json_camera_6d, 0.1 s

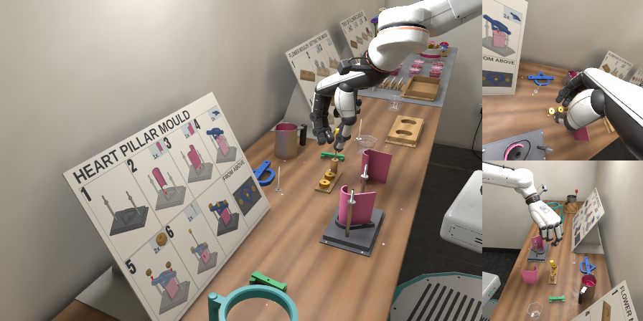R 208 -48 965, 0 90 45, -46 -40 80, 23, tips 21 44 177, 34 88 178, 9 89 178, -14 57 93, -30 55 85. Base. Camera 560, 0 -89 -46
{"arm": {"position": [0.208, -0.048, 0.965], "rotation": [-0.890, 0.200, -0.409, -0.455, -0.397, 0.797], "gripper": 0.023, "thumb": [0.021, 0.044, 0.177], "index": [0.034, 0.088, 0.178], "middle": [0.009, 0.089, 0.178], "ring": [-0.014, 0.057, 0.093], "little": [-0.030, 0.055, 0.085]}, "base": [0.000, 0.000, 0.000]}

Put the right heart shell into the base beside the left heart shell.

{"arm": {"position": [0.243, -0.055, 0.980], "rotation": [-0.974, 0.109, -0.198, -0.226, -0.439, 0.869], "gripper": 0.023, "thumb": [0.021, 0.044, 0.177], "index": [0.034, 0.088, 0.178], "middle": [0.009, 0.089, 0.178], "ring": [-0.014, 0.057, 0.093], "little": [-0.030, 0.056, 0.084]}, "base": [0.000, 0.000, 0.000]}
